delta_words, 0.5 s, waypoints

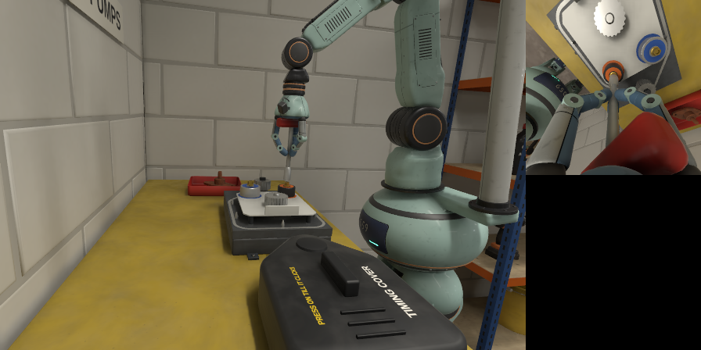R 78 99 810, -1 100 0, -63 0 78, 6, tips 0 -11 145, 9 5 145, -10 5 146. Base. Camera 1161, 1 21 98, 100 -5 0

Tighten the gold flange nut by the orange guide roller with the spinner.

R away 1 ccw 65 close 1t498517490i480489486m521487485 B500500500
